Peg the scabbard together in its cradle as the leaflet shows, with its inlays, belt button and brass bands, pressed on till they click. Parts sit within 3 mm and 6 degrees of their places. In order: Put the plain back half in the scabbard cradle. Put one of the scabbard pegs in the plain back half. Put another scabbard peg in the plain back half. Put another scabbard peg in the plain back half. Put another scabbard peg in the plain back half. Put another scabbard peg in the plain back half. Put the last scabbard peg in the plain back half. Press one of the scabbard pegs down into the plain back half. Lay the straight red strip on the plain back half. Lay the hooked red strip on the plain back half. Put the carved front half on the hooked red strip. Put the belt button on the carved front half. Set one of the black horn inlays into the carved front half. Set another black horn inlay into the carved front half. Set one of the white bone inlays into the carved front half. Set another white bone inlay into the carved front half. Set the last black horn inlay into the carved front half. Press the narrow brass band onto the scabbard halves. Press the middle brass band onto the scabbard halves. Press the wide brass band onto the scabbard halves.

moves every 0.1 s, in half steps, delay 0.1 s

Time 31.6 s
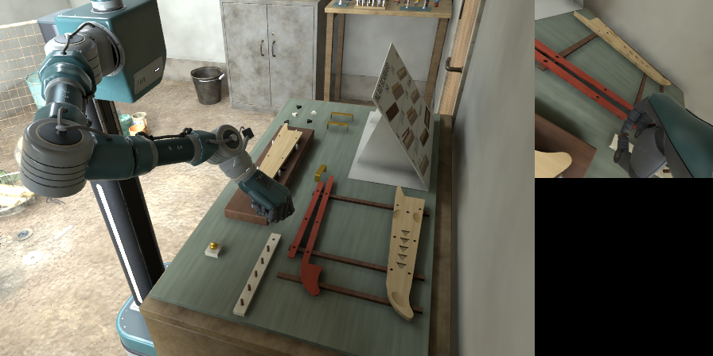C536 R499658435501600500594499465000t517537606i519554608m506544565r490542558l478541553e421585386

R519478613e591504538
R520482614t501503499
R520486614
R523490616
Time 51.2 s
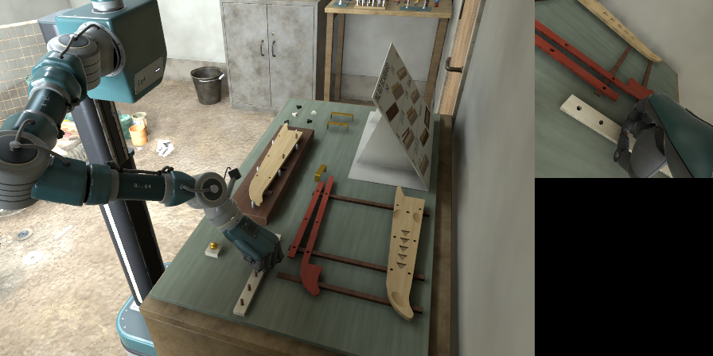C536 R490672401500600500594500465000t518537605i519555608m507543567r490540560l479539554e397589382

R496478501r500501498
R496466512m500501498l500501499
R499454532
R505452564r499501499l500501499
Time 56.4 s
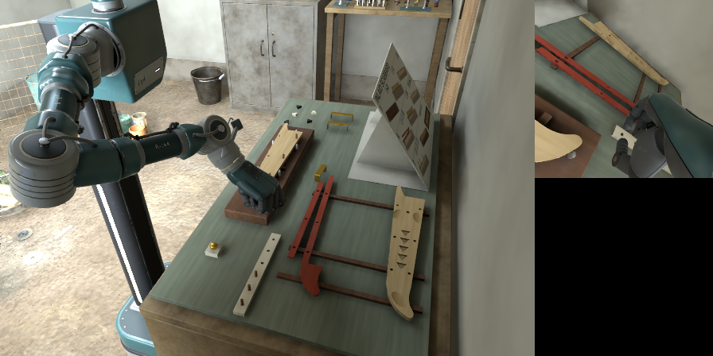C536 R490658421500600500594499465005t518533606i518562608m506544574r490540566l479539560e404589383

R486514396
R484518397
R488520400500500500500
R488524413
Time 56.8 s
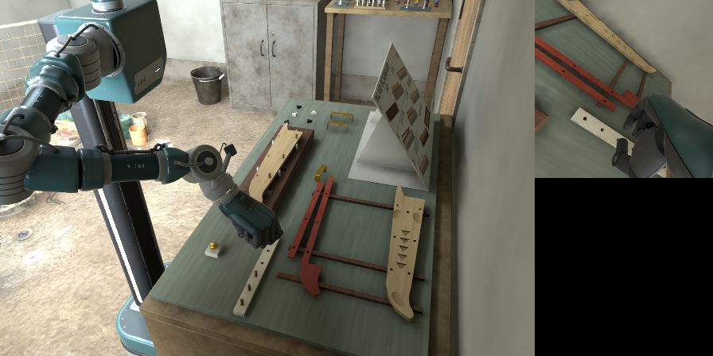C536 R488662402500600500594500465005t518533606i518562608m506544574r490540566l479539560e392586382

R491528437500502500500
R493524464
R498512488500500500500
R497502499
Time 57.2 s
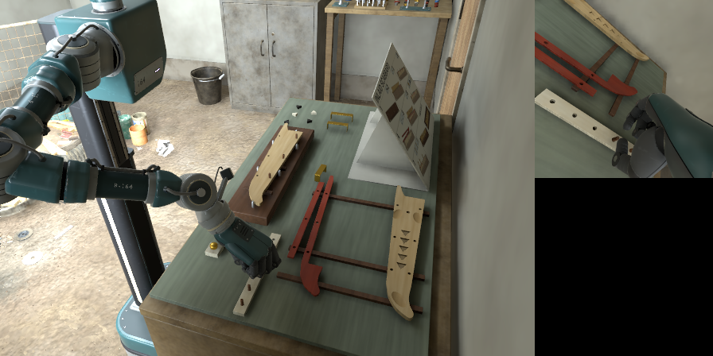C536 R487666392500600500594500465005t518533606i518562608m506544574r490540566l479539560e389586382

hold
hold
R498514505
R496528506
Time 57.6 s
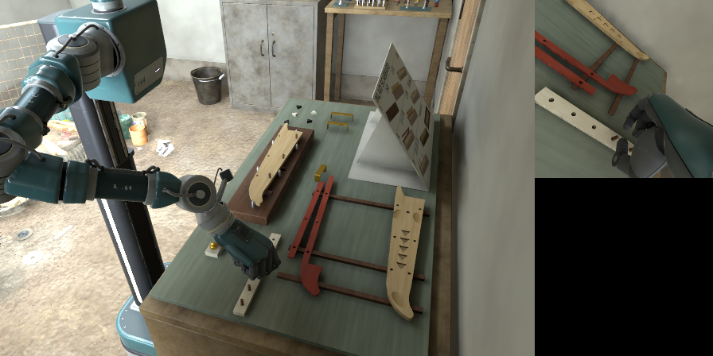C536 R486667392500600500594500465005t518533606i518562608m506544574r490540566l479539560e389586382

R496530506
R499522503
hold
R499502503
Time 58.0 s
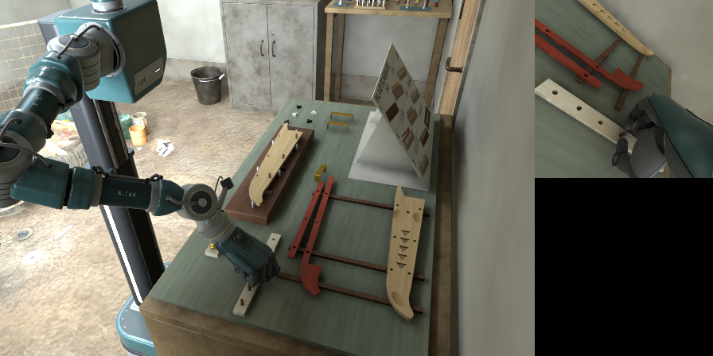C536 R486672392500600500594500465005t518533606i518562608m506544574r490540566l479539560e391588382

hold
Rt500504501i501494500
hold
Rt500504500i501494499
Ri501494500
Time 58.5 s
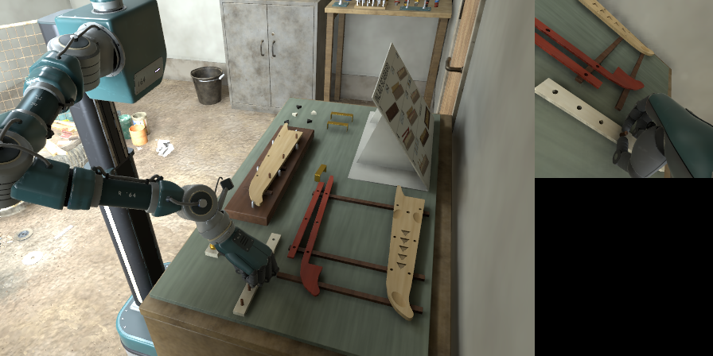C536 R486672392500600500594500465000t518536607i519557608m506544574r490540566l479539560e391588382

hold
Rt500497499i500499499
Rt500500498i500498497m500500498r500501498l500500499
Rt500502498m500500497r500500497l501500497
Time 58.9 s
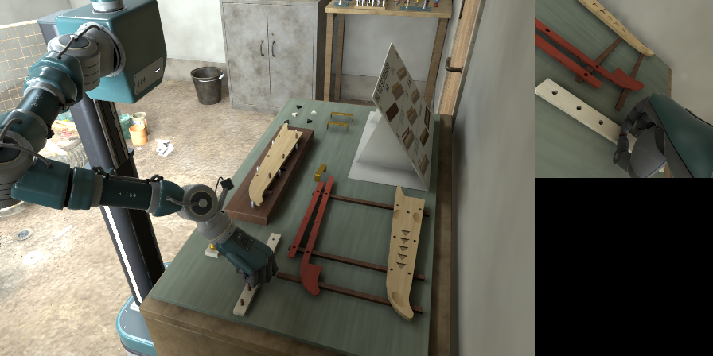C536 R486672392500600500594500465000t518535606i519555608m506544574r490540566l478539559e391588382

Rt500504499i500497499m500500497r500500497
Rm500500497r500500497
Ri501496499m500500497r500500497l500500498
Ri501496498m500500497r500500497l500500498
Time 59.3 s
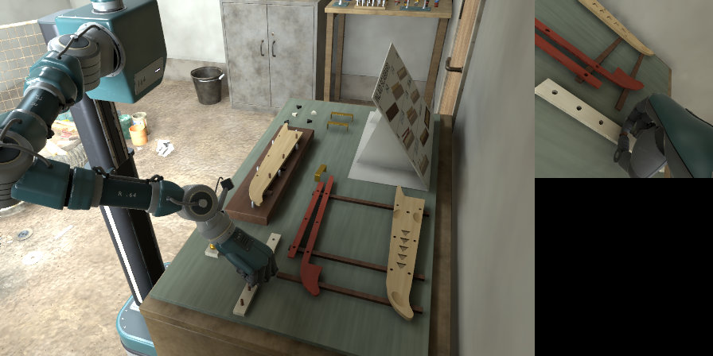C536 R486672392500600500594500465000t517537605i519555608m506544570r490540562l479539556e391588382

Rm500500497r500500497l500500498
R497494503m500500497l500501498
R496486501t501502499m500500497r500501498
R497476508l500501498e497484499
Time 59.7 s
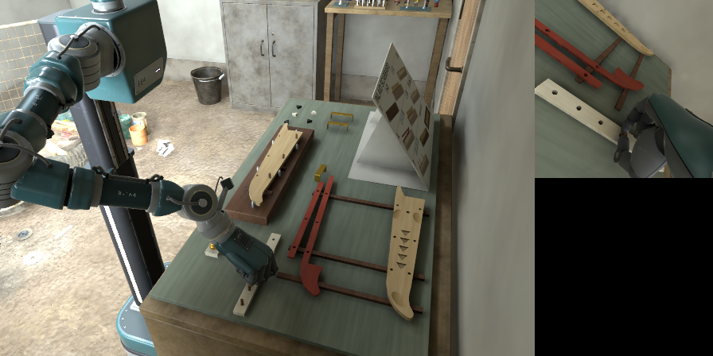C536 R486671392500600500594500465000t518537606i519555608m506544566r490540559l479540554e390588382

R499466520m500501498r500501499e497484499
R506460545500496500500i500496498r500501499l500501499
R511462575500492500500t500503499
R515464597500490500500r499501499
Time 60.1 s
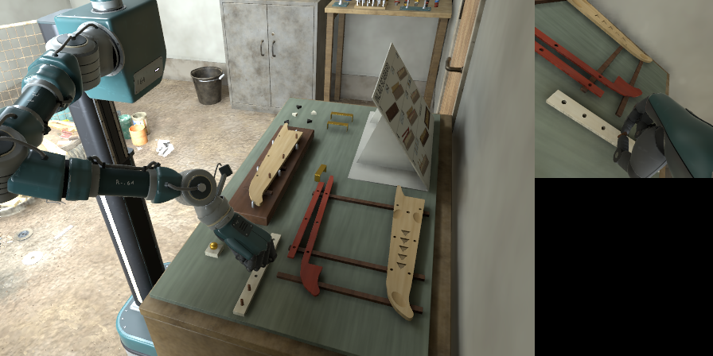C536 R487664401500600500595500467000t518537606i519554608m506545564r490541558l478541552e391586382

R515470606498490501500
R516474609498490501500
R514478610500490500500e557510504
R514482610500490500500e564508506
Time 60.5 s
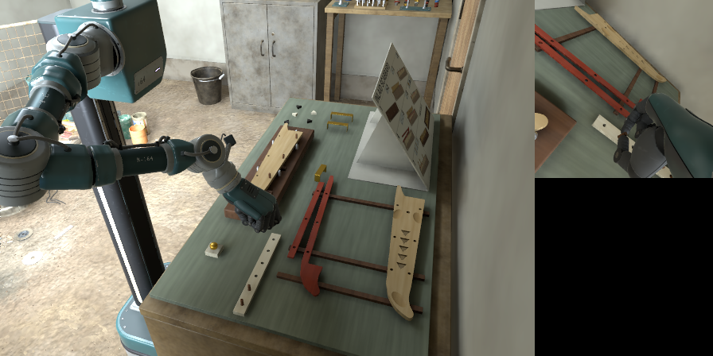C536 R491658425500600500597500475000t518537606i519554608m506545564r490542557l478541552e402588382

R514484610500488500500e573508511
R515486612500488500500
R517486611500490500500
R516488609500490500500
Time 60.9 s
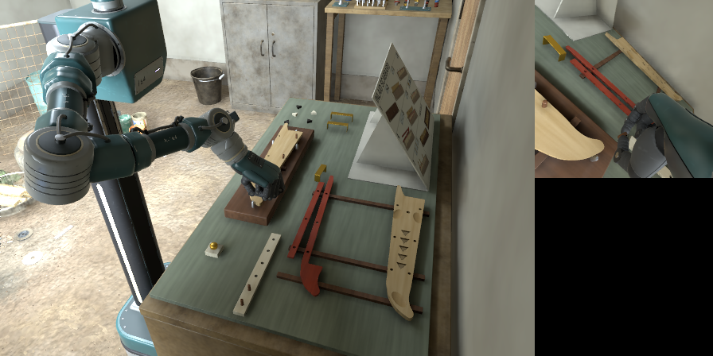C536 R494656448500600500598500482000t518537606i519554608m506545564r490542557l478541552e418591386

R514490610500490500500e589516537
R515492612500490500500e591514542
R515492612500488500500e590516551
R517494611500488500500e587520559
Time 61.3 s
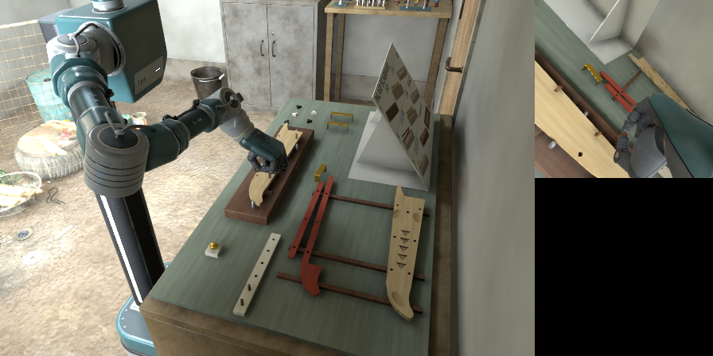C536 R497654468500600500599500489000t518537606i519554608m506545564r490542557l478541552e438595396

R514496610500490500500e584514564
R514498610500490500500
R514498610500490500500
R517500611500490500500
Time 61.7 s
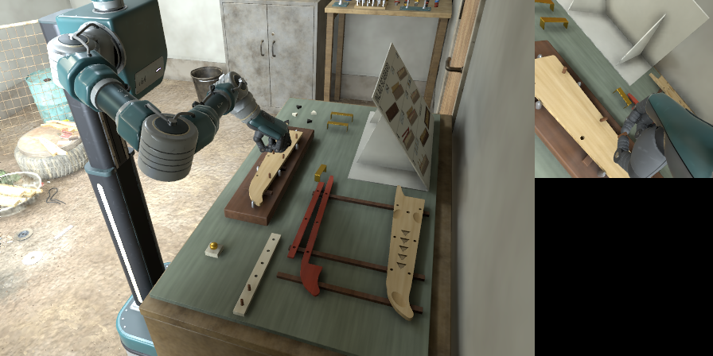C536 R500654490500600500600500497000t518537606i519554608m506545564r490542557l478541552e454598411

R515504612500490500500e562516585
R514510610499490498500e557510588
R515514608501490497500
R512522594502490499500
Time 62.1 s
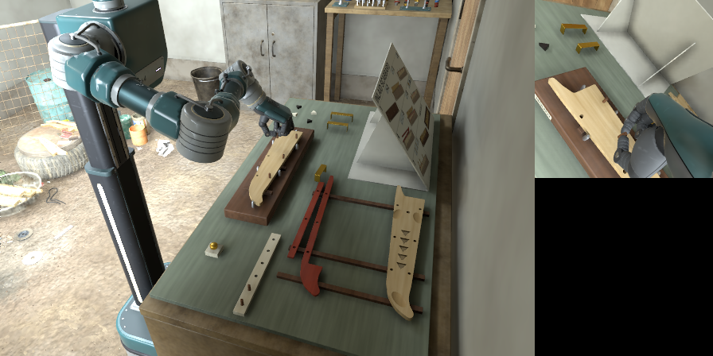C536 R504656513500600500600500504000t518537606i519554608m506545564r490542557l478541552e466601430

R509528567500492500500
R503526537
R501514515
hold
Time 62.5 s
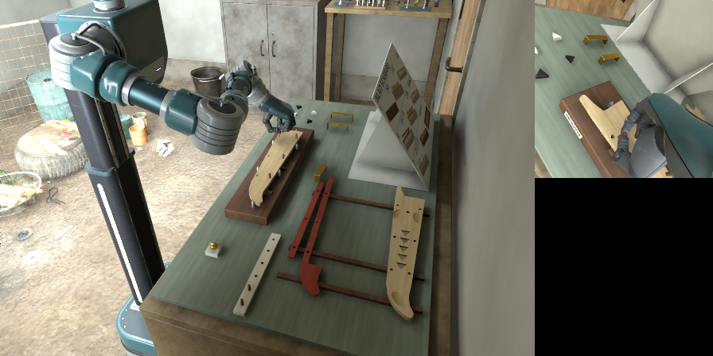C536 R505661522500600499600500507000t518537606i519554608m506545564r490542557l478541552e469605438

R498500501
hold
R498502505
R495506510502500499500
R495510510
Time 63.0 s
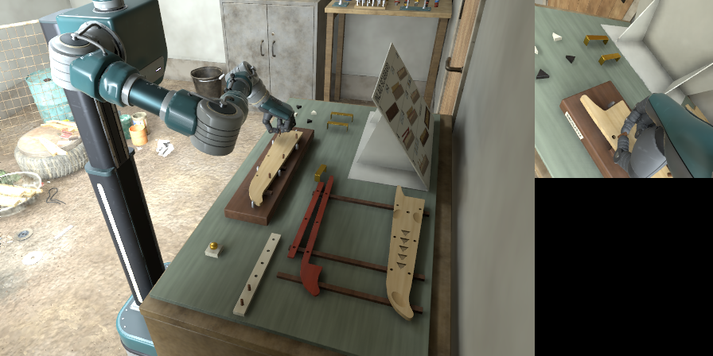C536 R505661522500600500600500507000t518537606i519554608m506545564r490542557l478541552e469606439

R498510505
R500510500
R500508500
R499506503
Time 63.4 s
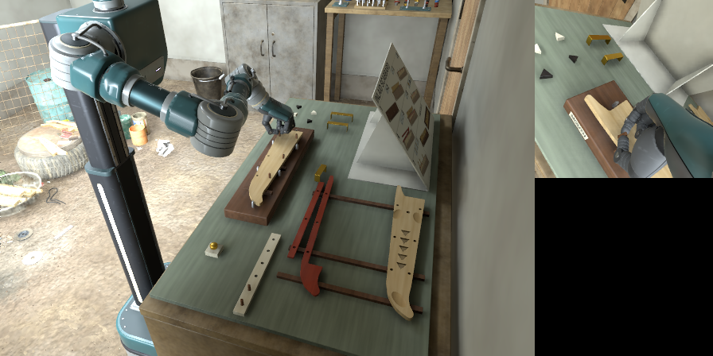C536 R505663523500600500600500507000t518537606i519554608m506545564r490542557l478541552e468607439

hold
hold
R498500501
hold
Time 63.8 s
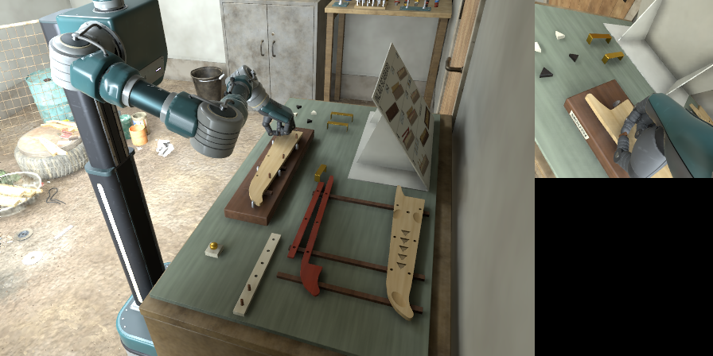C536 R505664523500600500600500507000t518537606i519554608m506545564r490542557l478541552e468607439

hold
Rt501502500
Rt500501500i500499499
Rt500499500i500501500
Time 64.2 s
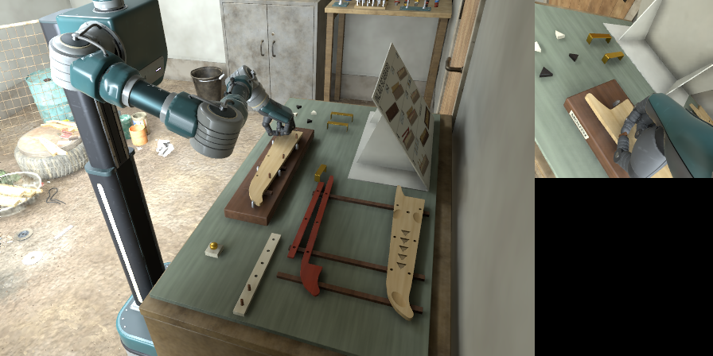C536 R505664523500600500600500507000t518537606i519553608m506545564r490542557l478541552e468607439

Ri500502500
Rt500498500i500502500
Rt500497501i500502500
Rt500495500i499504500
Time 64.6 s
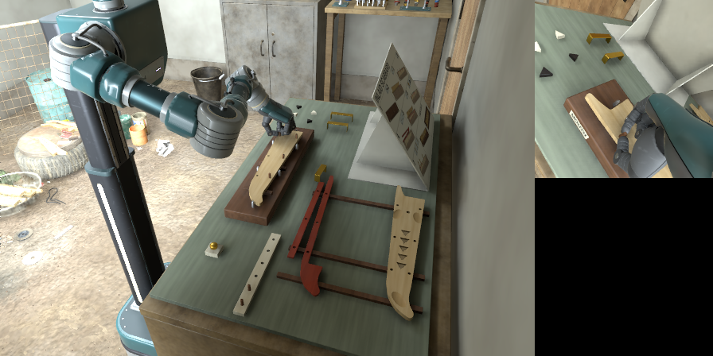C536 R505664523500600500600500507000t518535606i519556608m506545564r490542557l478541552e468607439

Rt500497500i499505500m500499504r500500502l501498502
Rt500499500m500500506r501497503l500499504
Rt500501500m500500506r500499506
R499498503i500501500m500500502r500500504l500500502
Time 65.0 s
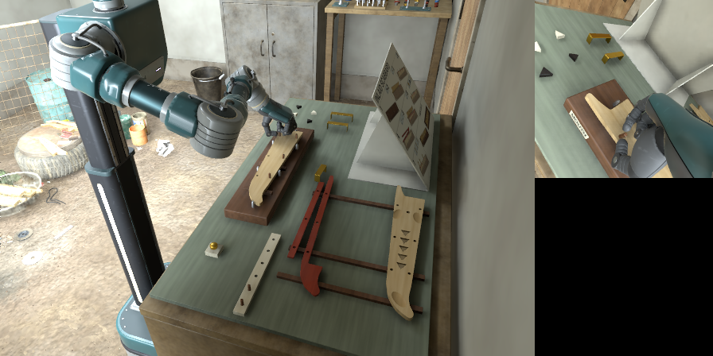C536 R505664523500600500600500507006t518532606i518561608m506544569r490540561l478540555e468607439

R499486503m500500502r500500503l500500502e506486498
R497472497m500500502r500500502
R493466475500502500500r500500502l500500502
R489472449500504500500m500500502r500500502
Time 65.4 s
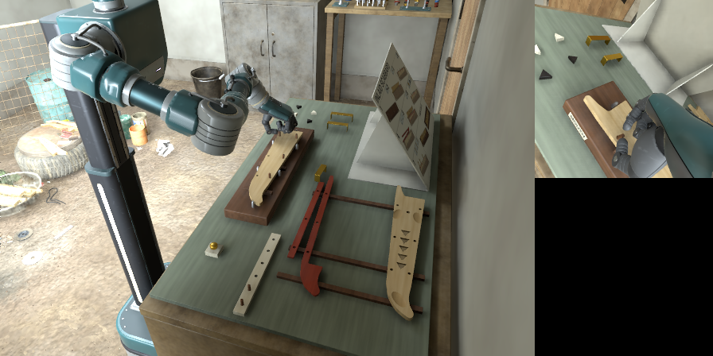C536 R504659521500600501600500507005t518533606i518562608m506544572r490540564l478540558e469604437

R486478418500508500500m500500502l501500501e470482426
R482484398500510500500r500500501e458480411
R480490390500510500500e447480405
R480496390498510501500l500499501e438482406
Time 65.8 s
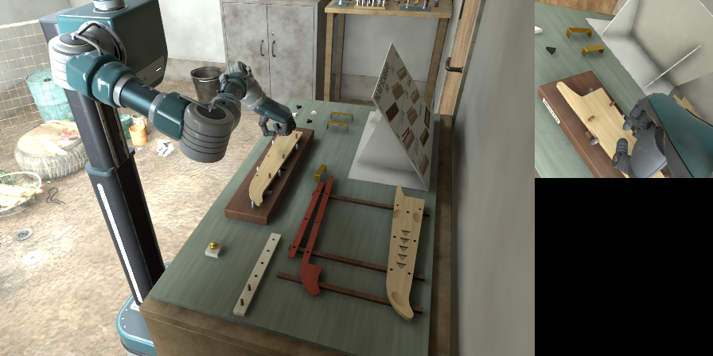C536 R502656505501600501600499501005t518533606i518562608m506544573r490540566l479540558e461601420

R480496390498510501500e429482409
R481496389498510501500e422480414
R481498389500510500500m500499501e416476419
R482498391500510500500
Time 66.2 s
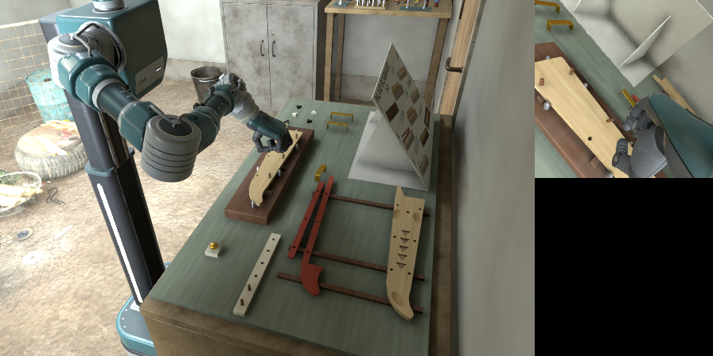C536 R498655478501600501600499493005t518533606i518562608m506544574r490540566l478539559e445596402

R480500392500510500500
R480502392499510503500
R480504390499510503500
R481502389500510500500e401472459
